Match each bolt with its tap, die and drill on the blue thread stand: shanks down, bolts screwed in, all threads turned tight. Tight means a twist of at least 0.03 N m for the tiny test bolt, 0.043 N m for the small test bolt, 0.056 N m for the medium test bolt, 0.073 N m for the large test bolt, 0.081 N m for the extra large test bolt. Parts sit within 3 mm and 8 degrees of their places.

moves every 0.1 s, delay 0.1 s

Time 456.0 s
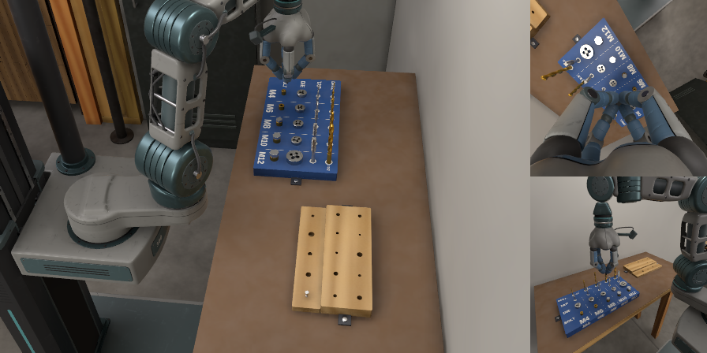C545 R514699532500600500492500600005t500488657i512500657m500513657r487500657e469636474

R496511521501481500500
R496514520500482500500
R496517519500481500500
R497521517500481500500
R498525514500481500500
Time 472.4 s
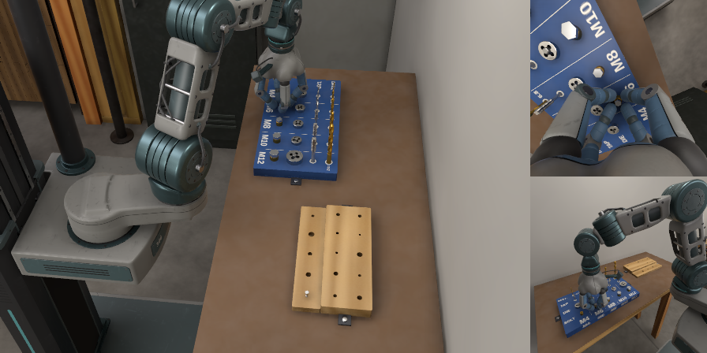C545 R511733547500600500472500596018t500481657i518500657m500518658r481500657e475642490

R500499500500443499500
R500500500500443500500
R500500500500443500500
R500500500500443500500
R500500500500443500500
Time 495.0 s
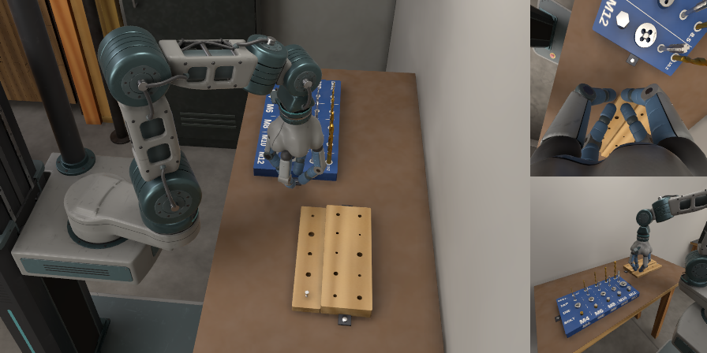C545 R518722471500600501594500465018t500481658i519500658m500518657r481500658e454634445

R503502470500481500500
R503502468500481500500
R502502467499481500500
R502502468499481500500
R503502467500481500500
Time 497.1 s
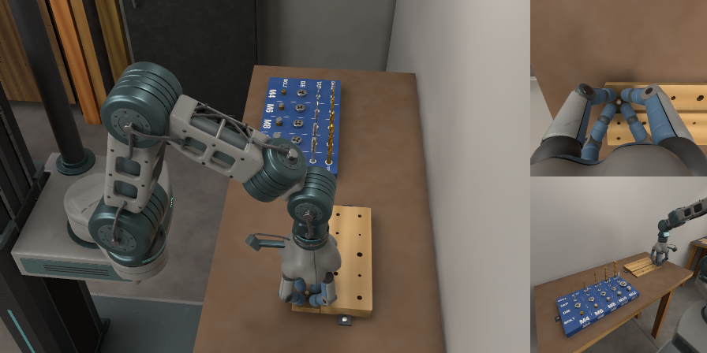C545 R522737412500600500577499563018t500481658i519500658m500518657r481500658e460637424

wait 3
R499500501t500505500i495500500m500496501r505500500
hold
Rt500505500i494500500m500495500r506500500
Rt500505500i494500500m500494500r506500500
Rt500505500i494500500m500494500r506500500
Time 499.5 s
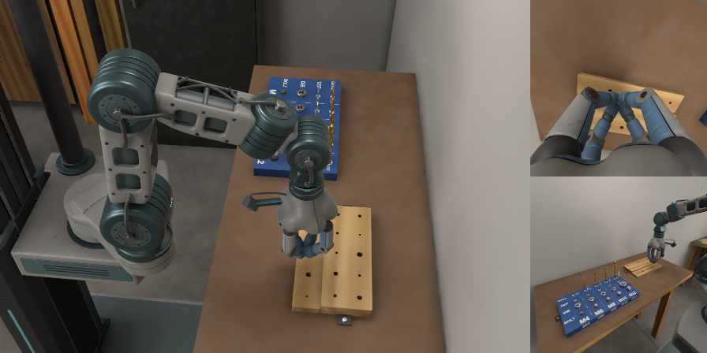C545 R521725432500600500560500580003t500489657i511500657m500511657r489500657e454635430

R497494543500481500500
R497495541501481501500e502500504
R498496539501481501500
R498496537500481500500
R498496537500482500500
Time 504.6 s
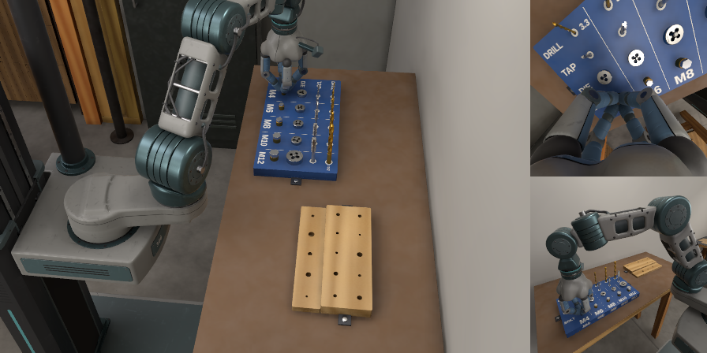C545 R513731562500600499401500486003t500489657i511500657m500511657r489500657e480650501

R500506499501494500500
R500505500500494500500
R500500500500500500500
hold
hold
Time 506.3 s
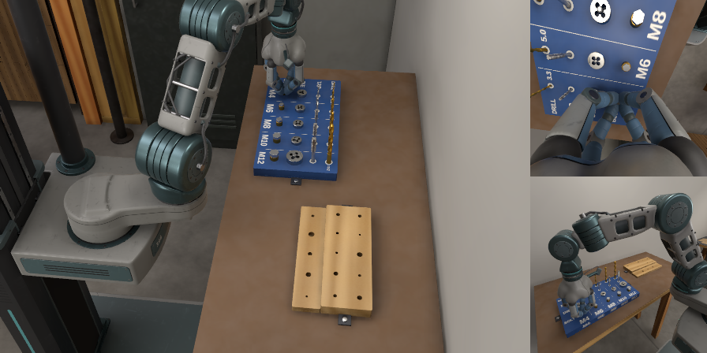C545 R513733562500600500430500572002t500489657i510500657m500511657r490500657e479649501

R501502500500556500500
R500502500500555500500
R500502500500555500500
R500502500500556500500
R500502500500556500500
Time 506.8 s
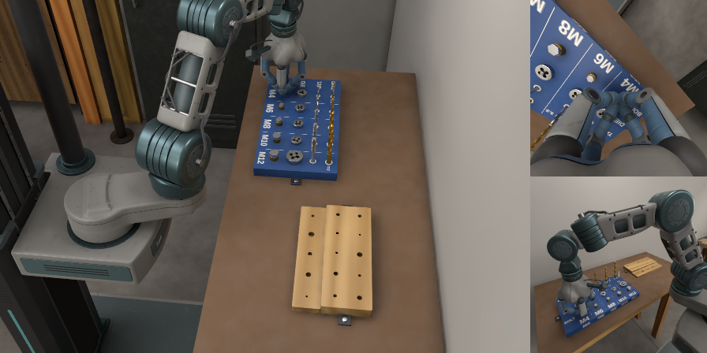C545 R513733562500600500523500597002t500489657i510500657m500511657r490500657e478647502

R501502500500555500500
R501502500500555500500
R500502500500556500500e500500501
R500502500500556500500
R500502500501555500500
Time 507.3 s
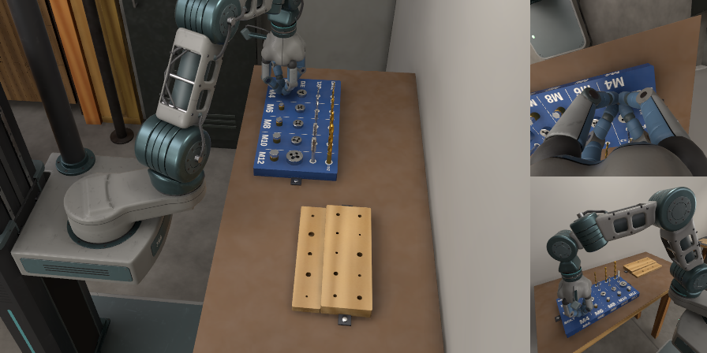C545 R513733562500600499595500533002t500489657i510500657m500511657r490500657e477646504

R500502500501555500500
R501502500500556500500
R500502500500556500500
R500502500500556500500
R500502500500555500500
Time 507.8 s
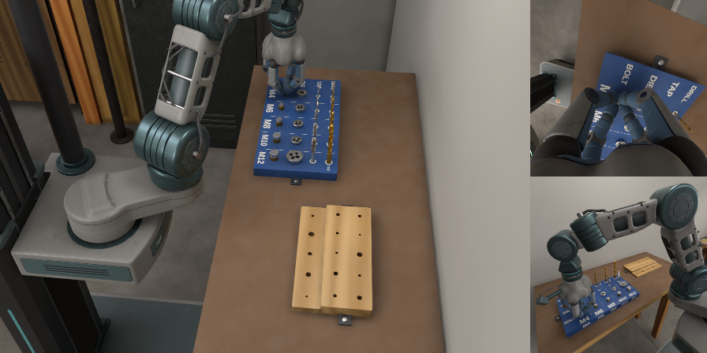C545 R513733562500600500578500438002t500489657i510500657m500511657r490500657e476645504

R500502500500555500500
R501502500500556500500
R501502500500556500500
R500502500500552500500t500508496i490500495m500488494r510500495
R500502500500533500500t500503499i496500498m500496498r504500498
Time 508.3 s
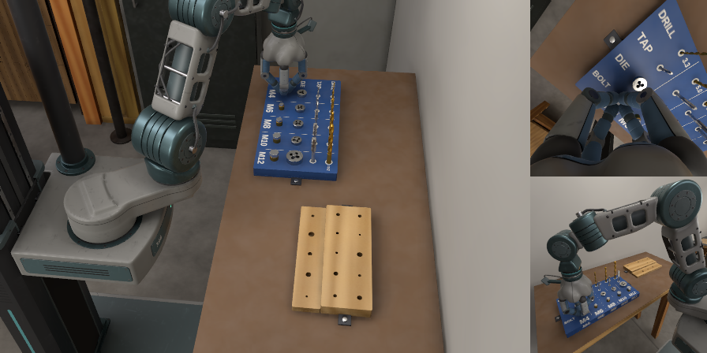C545 R513733562500600500490500400002t500489657i510500657m500511657r490500657e474644506

R500502500500513500500t500499500i501500500m500501500r499500500
Rt500497500i503500500m500503500r497500500
Rt500495500i505500500m500505500r495500500
Rt500494500i506500500m500506500r494500500
Ri506500500m500506500r494500500
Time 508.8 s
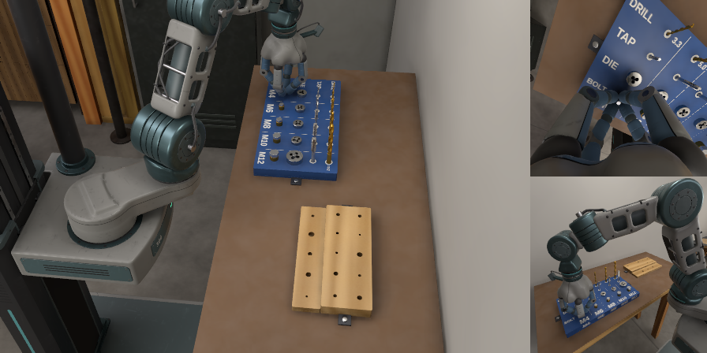C545 R513733562500600500471500404011t500485658i514500657m500515657r485500657e474643507

Rt500498500i503500500m500503500r497500500
R500499500500496500500i501500500r499500500
R500500500500477500500m500499500
R500500500500456500500
R500500499500445500500
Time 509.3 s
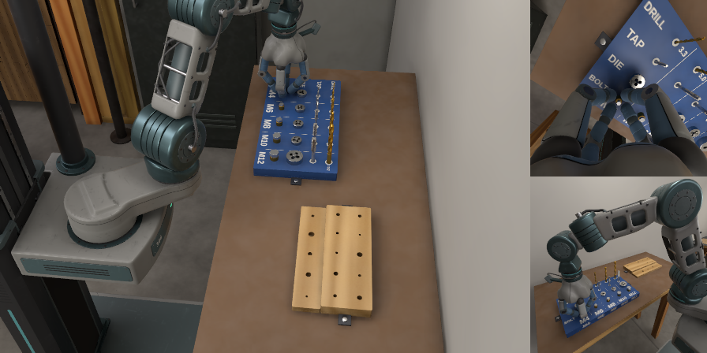C545 R513733562500600500493500400017t500482658i518500657m500518657r482500657e474643507

R501499499500443500500e506504494
R501499500500443500500
R500500500500443500500
R499500500500443500500
R500500500500443500500
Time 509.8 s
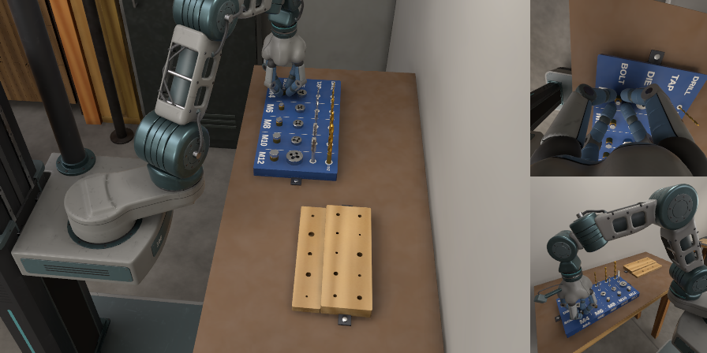C545 R513733562500600500582500443017t500482658i518500657m500518657r482500657e476645505

R501500499500443500500
R500500500500443500500
R499500500500443500500
R500500500500443500500
R500500500500443500500
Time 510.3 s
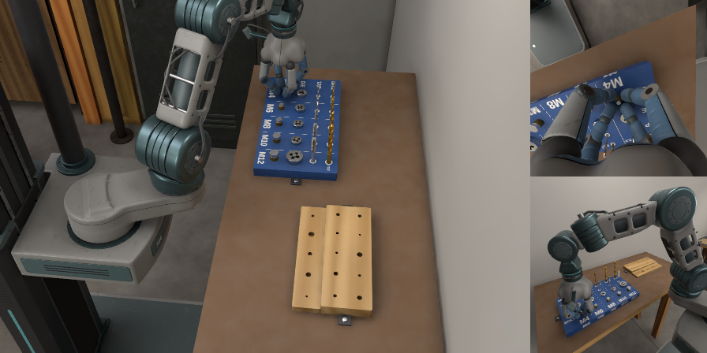C545 R513733562500600500590500543017t500482658i518500657m500518657r482500657e477646503

R500499500500443500500
R500500500500443500500
R500500500499443500500
R500500500499443500500
R500500500500442500500
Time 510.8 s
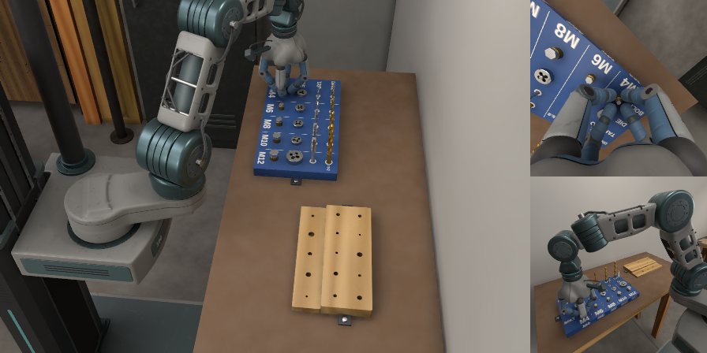C545 R513733562500600500508500600017t500482658i518500657m500518657r482500657e478647502

R500500499500442500500
R500499499500443500500
R500500500500443500500
R500500500500443500500
R500500500500443500500
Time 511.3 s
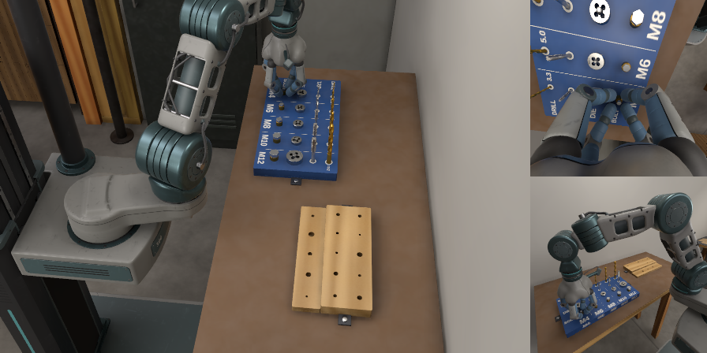C545 R513733562500600500418500557017t500482658i518500657m500518657r482500657e479649502

R500499500500443500500
R500500500500443500500e502505497
R500500500500443500500t500505500i495500500m500495500r505500500
R500500499500443500500
R500500500500447500500t500505500i495500500m500495500r505500500
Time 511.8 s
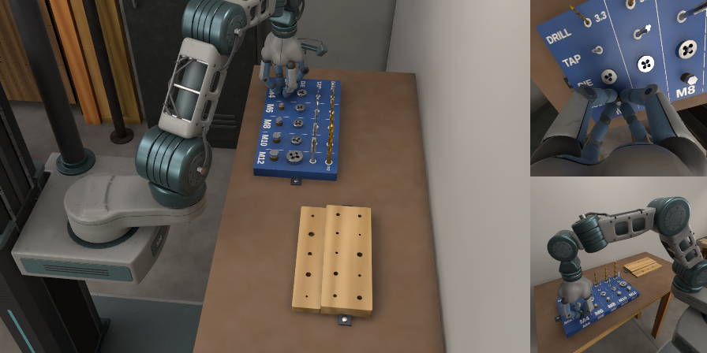C545 R513733562500600500410500457012t500484658i516500658m500516658r484500657e480651501

R500499500501466500500t500506500i495500500m500495500r505500500
R500499500501487500500t500506500i495500500m500499500r505500500
R500500500500498500500t500500499i495500500r501500500
Rt500504498i496500498m500495498r504500498
Rt500507496i492500495m500489495r509500495
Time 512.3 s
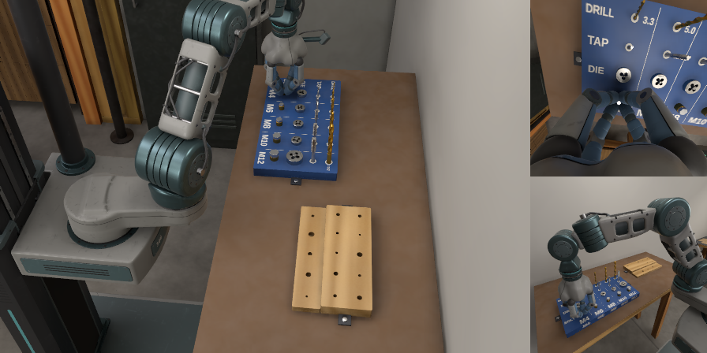C545 R513733562500600500434500425007t500488658i512500659m500514658r487500658e480651500

hold
R500501500500504500500
R500501499500523500500i492500495m500490495r509500495
R500500499500544500500t500507497i490500495m500488494r511500495
R500500500500555500500t500508496i489500494m500487493r512500493
R500501500500558500500t500509496i488500494m500487493r513500493
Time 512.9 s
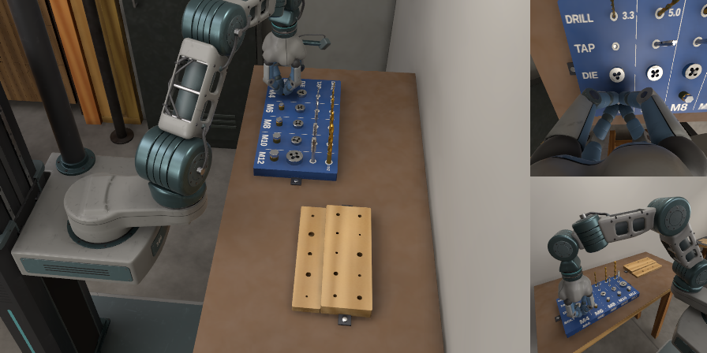C545 R513733562500600500414500449003t500490658i511500657m500512658r488500657e480650500

R500501500500558500500t500509495i487500493m500486492r514500492
R500501500500557500500t500510495i485500492m500484492r515500492
R500501500500557500500m500484491r515500491
R500501500500557500500
R500501500500557500500
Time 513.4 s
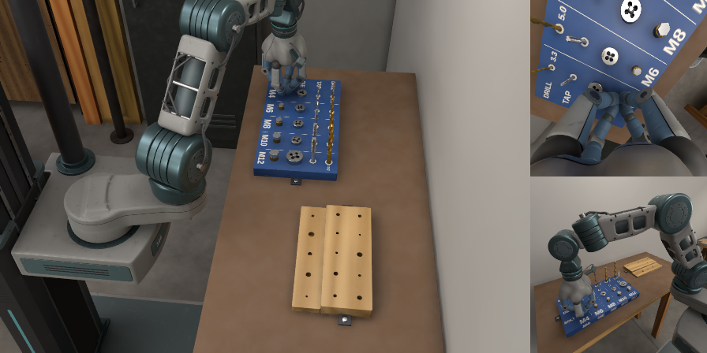C545 R513733562500600500413500549002t500491657i511500657m500511658r489500657e479649501

R500501501500558500500e500501501
R500501501500558500500
R500501501500557500500
R500501501500557500500
R501501501500557500500
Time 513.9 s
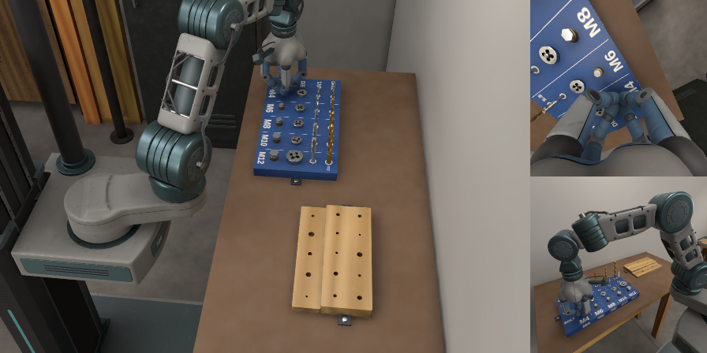C545 R513733562500600500500500600001t500490657i511500657m500511657r489500657e479648502

R501501501500557500500
R501501500501557500500
R501501500501558500500
R501501500500558500500
R501501500500557500500
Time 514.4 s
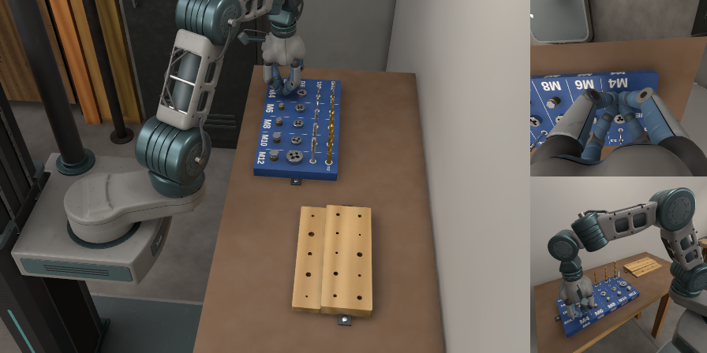C545 R513733562500600500586500550001t500490657i511500657m500511657r489500657e478646503

R501501500500557500500
R501501500500558500500
R501501500500558500500
R501501500500557500500
R501501499500557500500
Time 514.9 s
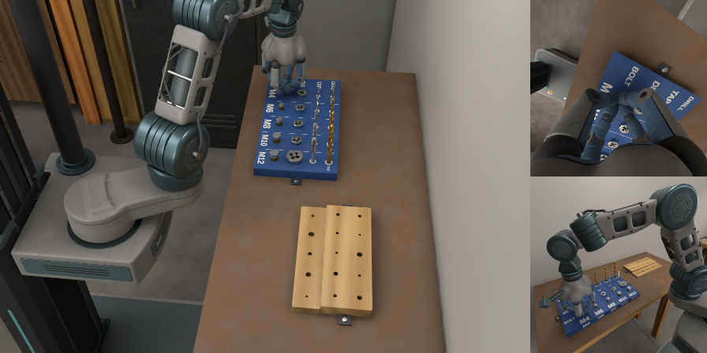C545 R513733562500600500587500450001t500491657i511500657m500511657r489500657e476645505

R501501499500557500500e499499501
R501501499500558500500
R501501499500558500500
R500501499499554500500t500507496i488501493m500488494r511501494
R500500499500534500500t500502499i496500498m500496498r504500498
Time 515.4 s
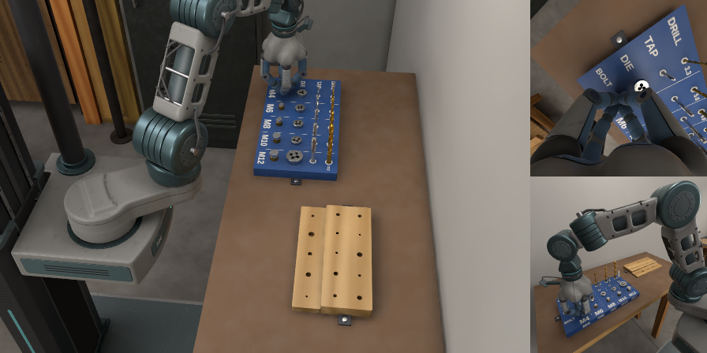C545 R513733562500600500500500400001t500490657i511500657m500511657r489500657e475644506

R500501499500513500500t500499500i501500500m500501500r499500500
Rt500497500i503500500m500503500r497500500
Rt500495500i505500500m500505500r495500500
Rt500492500i507500500m500507500r493500500
R500500500t500493500i505500500r495500500
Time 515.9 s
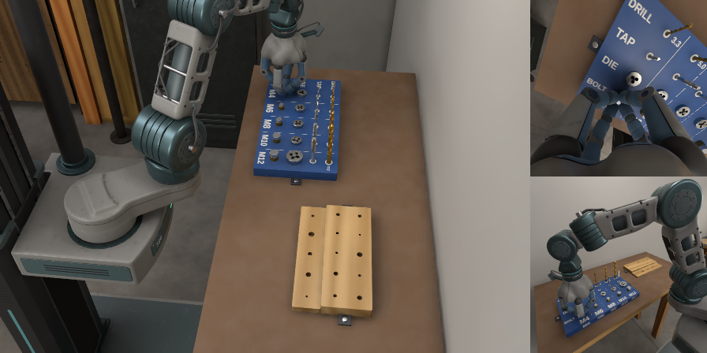C545 R513733562500600500470500405008t500487658i514500658m500514658r486500657e474643506

Rt500497500i502500500m500502500r498500500
R500499500500496500500
R500500500500476500500t500501500r501500500
R500500500500455500500
R500500500500445500500
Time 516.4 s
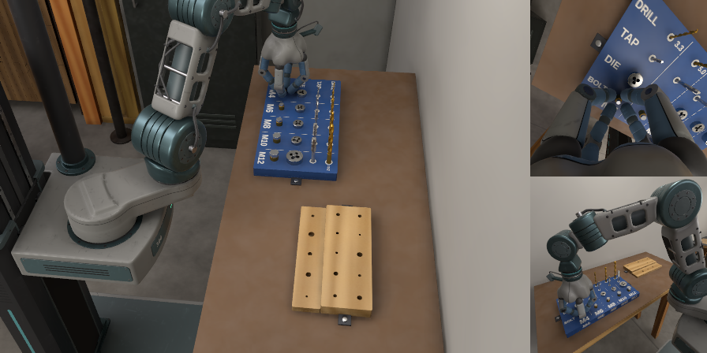C545 R513733562500600500484500401018t500481658i518500658m500518658r481500657e474644506

R500499500500443500500
R500500500500443500500
R500500499500443500500
R500500500500443500500
R500500500500443500500
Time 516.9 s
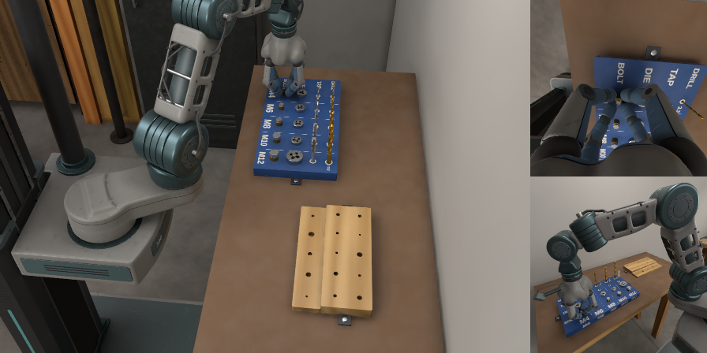C545 R513733562500600500576500435017t500482658i518500658m500518658r482500657e476645505

R500500500500443500500
R500500500500443500500
R500500500500443501500
R500500500500443501500
R501500500500443500500
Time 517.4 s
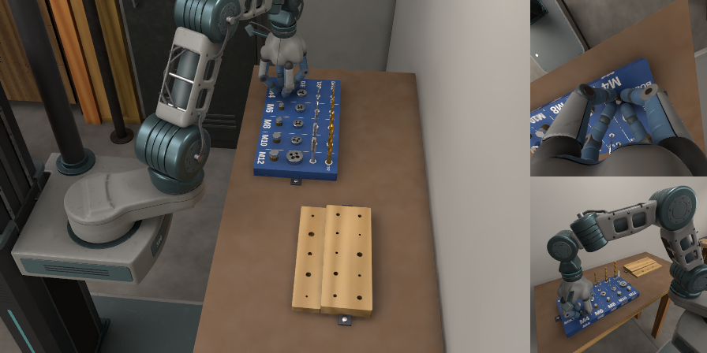C545 R513733562500600500594500533017t500482658i518500658m500518658r482500657e477646504

R500499500500443500500e503505495
R500500499500443500500
R500500499500443500500
R500500500500443500500
R499500501500443500500
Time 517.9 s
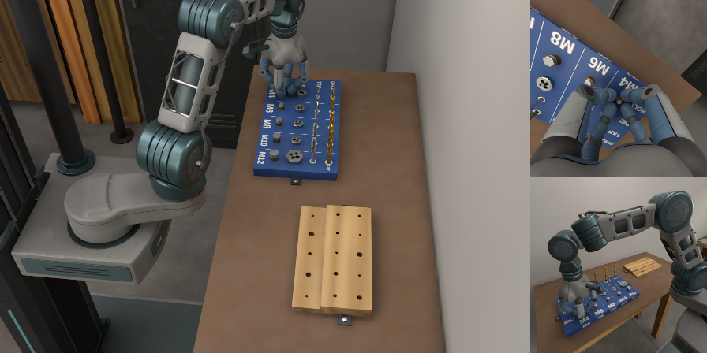C545 R513733562500600500519500598017t500482658i518500658m500518658r482500657e479648502

R500500500500443500500
R500500500500443500500
R500500500500442500500
R500500499500443500500
R500500499500443500500
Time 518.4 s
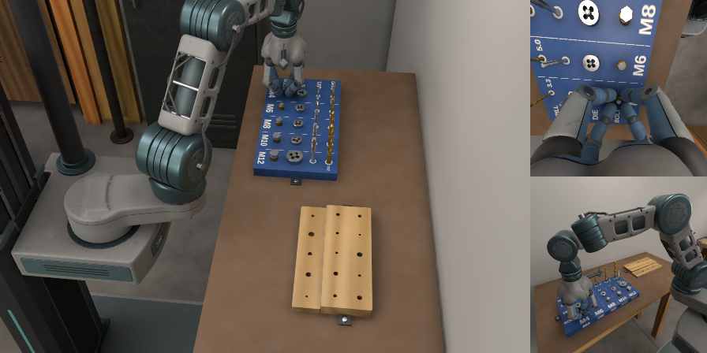C545 R513733562500600500431500573017t500482658i518500658m500518658r482500657e479649501

R500500500500443500500
R500500500500443500500
R500499500500443500500t500505500i495500500m500495500r505500500
R500499500501443500500
R500500500501446500500t500506500i495500500m500495500r505500500
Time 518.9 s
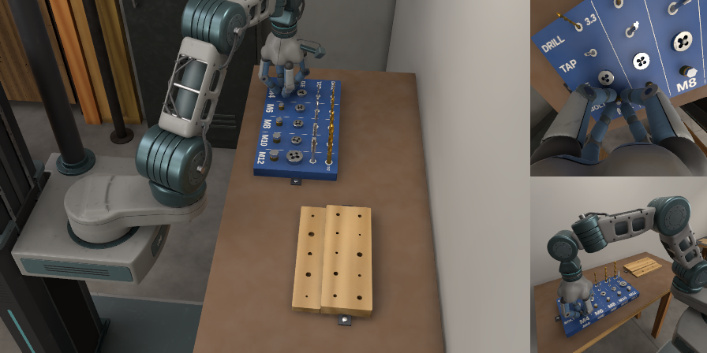C545 R513733562500600499406500467016t500483658i517500658m500517658r483500658e480650501

R500500499500466500500t500506500i495500500m500494500r505500500
R500500500500487500500t500506500i495500500m500494500r505500500
Rt500501499i494500499m500500499r500500499
Rt500504498i495500498m500494497r505500498
Rt500507496i491500495m500489494r510500495
